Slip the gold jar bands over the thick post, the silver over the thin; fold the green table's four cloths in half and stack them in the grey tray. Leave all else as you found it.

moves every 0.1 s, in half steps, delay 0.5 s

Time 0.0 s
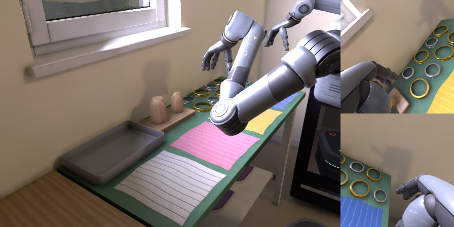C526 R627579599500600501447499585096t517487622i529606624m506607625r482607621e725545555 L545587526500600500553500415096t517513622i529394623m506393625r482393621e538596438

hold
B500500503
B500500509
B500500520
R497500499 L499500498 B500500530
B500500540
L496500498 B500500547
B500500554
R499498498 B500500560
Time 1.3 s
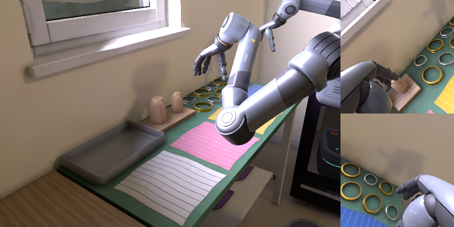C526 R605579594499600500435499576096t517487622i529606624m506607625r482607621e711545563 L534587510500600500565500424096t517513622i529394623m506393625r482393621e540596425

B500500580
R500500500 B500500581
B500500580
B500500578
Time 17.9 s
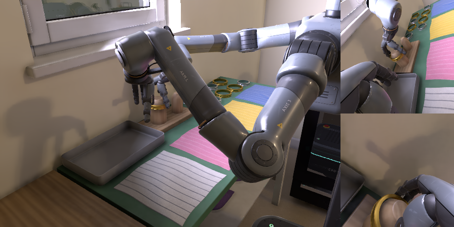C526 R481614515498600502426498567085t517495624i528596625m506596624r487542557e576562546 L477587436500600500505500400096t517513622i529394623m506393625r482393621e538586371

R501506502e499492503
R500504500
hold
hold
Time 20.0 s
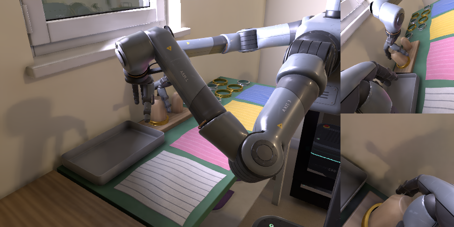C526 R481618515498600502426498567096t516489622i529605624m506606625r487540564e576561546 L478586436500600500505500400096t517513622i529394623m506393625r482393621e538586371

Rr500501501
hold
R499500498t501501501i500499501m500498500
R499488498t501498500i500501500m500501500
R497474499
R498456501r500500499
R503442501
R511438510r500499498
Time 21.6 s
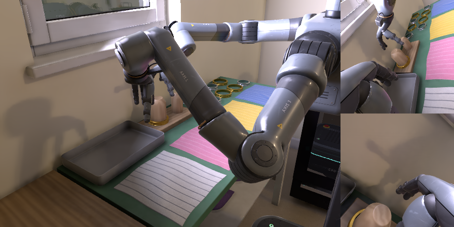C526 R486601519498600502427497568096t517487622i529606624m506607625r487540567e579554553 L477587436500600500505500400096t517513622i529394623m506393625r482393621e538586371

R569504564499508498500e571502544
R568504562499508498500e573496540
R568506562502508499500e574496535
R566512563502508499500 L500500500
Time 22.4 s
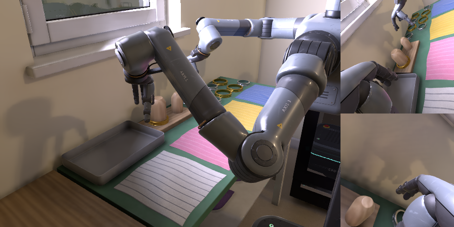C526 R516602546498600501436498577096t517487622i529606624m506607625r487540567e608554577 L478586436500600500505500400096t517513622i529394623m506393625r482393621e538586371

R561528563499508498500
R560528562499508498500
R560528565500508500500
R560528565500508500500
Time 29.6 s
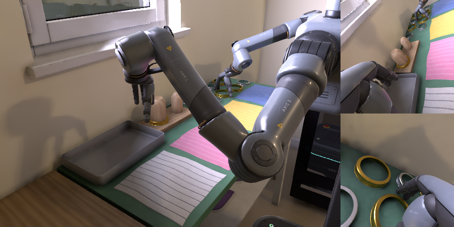C526 R563636597499600502453498588096t517487622i529606624m506607625r487540567e657550582 L477587436500600500505500400096t517513622i529394623m506393625r482393621e538586371

Rt500509502i500498501m500498500
Rt500512502i499493501m500492500
Ri499489501m500488500
Rt500506500i499488500m500488500
Rt499500500i500499500m500499500
Rt500506501m500501500
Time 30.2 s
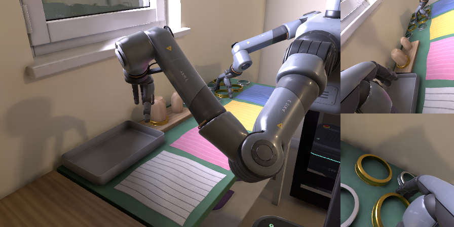C526 R563638597499600502453498588096t517487622i529606624m506607625r487540567e656551582 L477587436500600500505500400096t517513622i529394623m506393625r482393621e538586371

Rt500511502i500500501m500500501r500500498
Rt501513501i500496501m500496500r500500497
Rt500510501i500494501
Rm500493500r500500497
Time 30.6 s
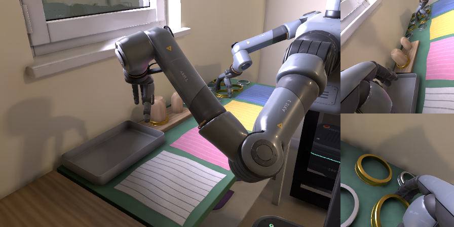C526 R563638597499600502453497588083t517496623i528595624m506596624r487540567e656551582 L477587436500600500505500400096t517513622i529394623m506393625r482393621e538586371

Rr500500497
hold
Rt501510501r500500497
hold
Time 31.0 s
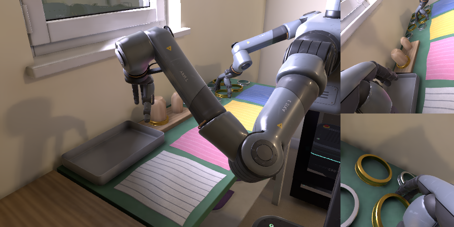C526 R563638597499600502453498588082t517500624i528598625m506599625r487540564e656551582 L477587436500600500505500400096t517513622i529394623m506393625r482393621e538586371

hold
R500486500m500495500r500501498
R500468500
R497450499
R493440492r500501499
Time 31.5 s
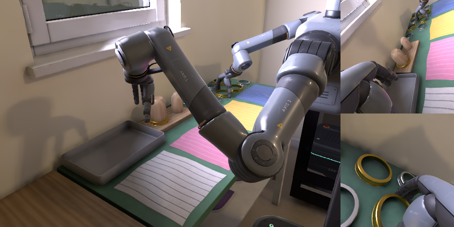C526 R563638597499600502453498588082t517499624i528597625m506598625r487540560e656551582 L477587436500600500505500400096t517513622i529394623m506393625r482393621e538586371

R479442477500498500500
R463448462500496500500
R449456449499494498500r500501499
R442462442499492498500
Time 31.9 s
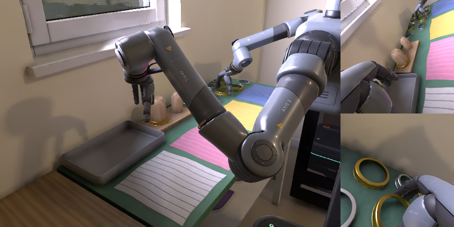C526 R563633597499600502453497588082t517499624i528597625m506598624r487541558e657549582 L477587436500600500505500400096t517513622i529394623m506393625r482393621e538586371

R440466438500492500500
R441466437500492500500
R441464437500492500500
R440464438500492500500
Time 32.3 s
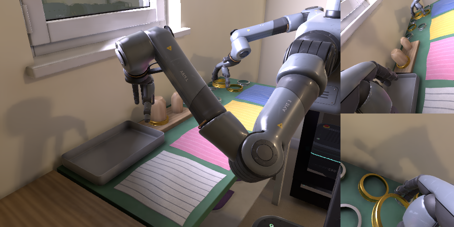C526 R558620591498600502451497587082t517499624i528597625m506598624r487542557e656546582 L478586436500600500505500400096t517513622i529394623m506393625r482393621e538586371

R440466438500492500500
R441468437500492500500
R439468437500492500500
R439470437501492502500
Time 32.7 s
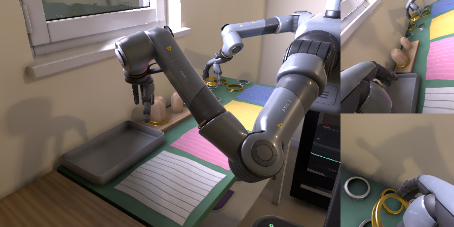C526 R544613577499600502446498584082t517499624i528597625m506598624r486543556e644550584 L477587436500600500505500400096t517513622i529394623m506393625r482393621e538586371

R439476437501492502500
R437484438500492500500
R434490437500492500500
R434496437501492502500
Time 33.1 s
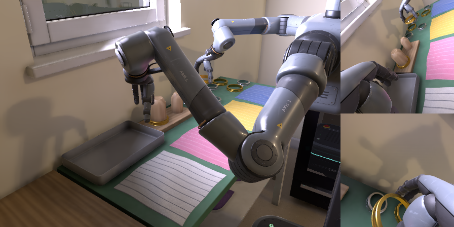C526 R531605563499600502441498581082t517499624i528597625m506598624r486543556e629553583 L477587436500600500505500400096t517513622i529394623m506393625r482393621e538586371

R433498435499490503500
R434498437498490501500
R434498437500490500500
R434498437501492502500
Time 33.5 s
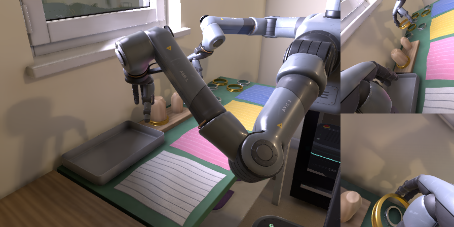C526 R517601549499600502436498577082t517499624i528597625m506598624r486543556e611554579 L477587436500600500505500400096t517513622i529394623m506393625r482393621e538586371

R434498437501492502500e443506443
R435500439499492503500
R445506447499492503500
R457512456
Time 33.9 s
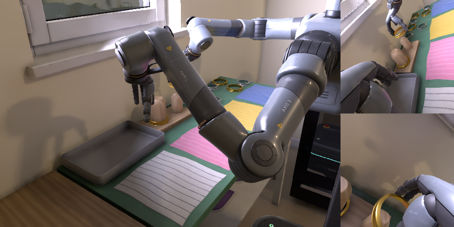C526 R502600535499600501431498572082t517499624i528597625m506598624r486543556e595554570 L477587436500600500505500400096t517513622i529394623m506393625r482393621e538586371

R470516469
R480514479
R491508489
hold
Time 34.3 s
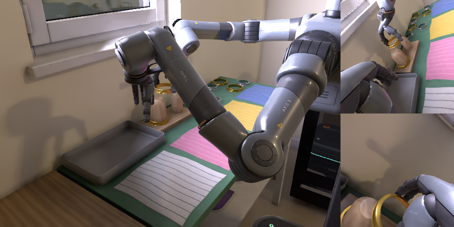C526 R487600521499600502427498568082t517499624i528597625m506598624r486543556e582554557 L477587436500600500505500400096t517513622i529394623m506393625r482393621e538586371

R500500500
hold
hold
R502504499
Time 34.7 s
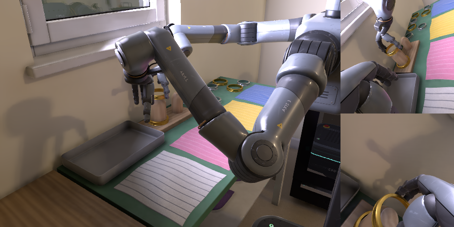C526 R481604515498600502426498567082t517499624i528597625m506598624r486543556e576555548 L477587436500600500505500400096t517513622i529394623m506393625r482393621e538586371

R502510499
R502512499
R500510500
R500510500
R500512500
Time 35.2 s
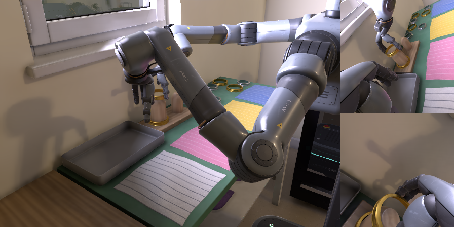C526 R481604514498600501426497567082t517499624i528597625m506598624r486543556e575555548 L477587436500600500505500400096t517513622i529394623m506393625r482393621e538586371

R500510500
R500510500
R500510500
R501510502
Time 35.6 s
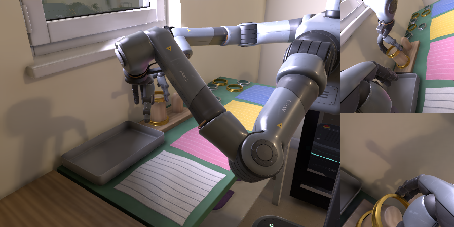C526 R481606514498600501426498567082t517499624i528597625m506598624r486543556e575556548 L477587436500600500505500400096t517513622i529394623m506393625r482393621e538586371

R501512502
R501512502
R502510499
R502510499
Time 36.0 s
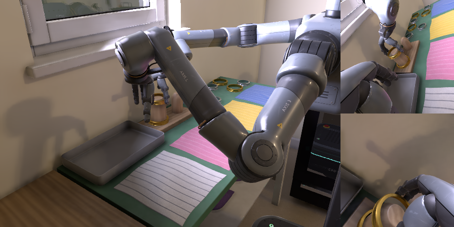C526 R481609514498600501426498567082t517499624i528597625m506598624r486543556e575557547 L477587436500600500505500400096t517513622i529394623m506393625r482393621e538586371

R500512500
R500512500t502510501m499495500
R500510500
R500510500
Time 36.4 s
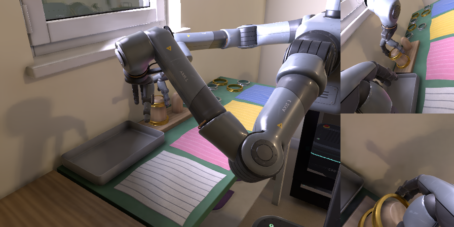C526 R481611514498600501426498567082t517499624i528597625m506598624r486543556e576558547 L477587436500600500505500400096t517513622i529394623m506393625r482393621e538586371

R500510500
R502510499
R502510499
R500510500
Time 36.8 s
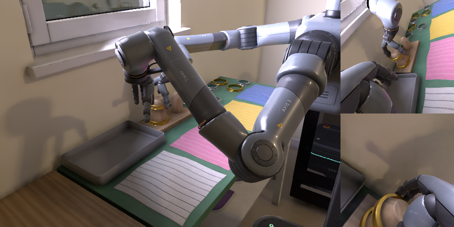C526 R481614514498600501426498567082t518499624i528597625m506598624r486543556e576559547 L477587436500600500505500400096t517513622i529394623m506393625r482393621e538586371

R500510500
R500510500
R500508500t499510501
hold
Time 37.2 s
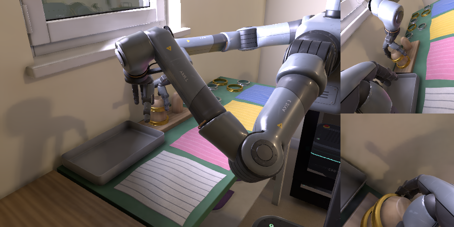C526 R481616514498600501426498567082t518499624i528597625m506598624r486543556e576560547 L477587436500600500505500400096t517513622i529394623m506393625r482393621e538586371

R500500500
hold
hold
hold
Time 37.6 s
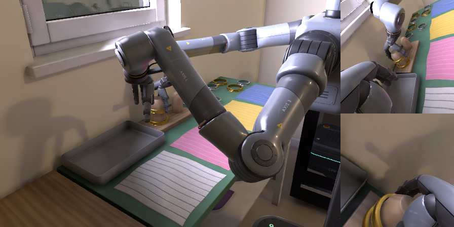C526 R481618514498600501426498567082t518499624i528597625m506598624r486543556e576561546 L477587436500600500505500400096t517513622i529394623m506393625r482393621e538586371

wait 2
Rt501509501i500495501
Rt500504500i500498500m500498500
Rt500499500i500501500m500501500
hold
Rt500499500i500502500m500502500
Rt500498500i500502500m500502500
Rt500497500i500503500m500503500
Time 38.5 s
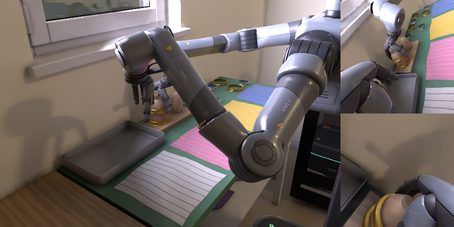C526 R481618514498600501426498567082t517499624i528597625m506598624r486543556e576561546 L477587436500600500505500400096t517513622i529394623m506393625r482393621e538586371

Rt500491498i501506499m500507500r500499502
Rm500506500r500498508
Rt500494499r500498507
Rm500501500r500499506
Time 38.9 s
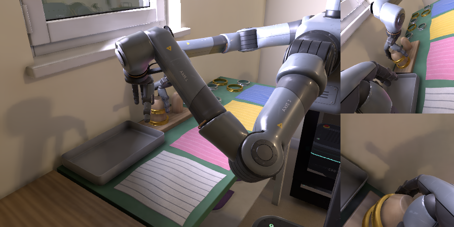C526 R481618514498600501426498567086t517497624i528599625m506600624r486543556e576561546 L477587436500600500505500400096t517513622i529394623m506393625r482393621e538586371

Rt500499500r500500506
R499502498r500500507
Rr500500508
Rr500501506
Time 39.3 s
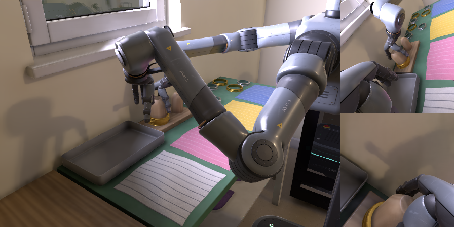C526 R481618514498600501426497567096t517489622i529606624m506607624r487541561e576561546 L478586436500600500505500400096t517513622i529394623m506393625r482393621e538586371

hold
Rr500501504
Rr500501503
Rr500501501
